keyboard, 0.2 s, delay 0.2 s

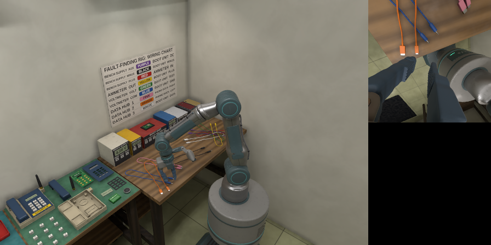R -73 986 1076, 19 98 3, 96 -19 22, 32. Base. Camera 1087, -1 51 86, 100 1 0

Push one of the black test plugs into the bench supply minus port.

> d12 f1 w27 e19 l1
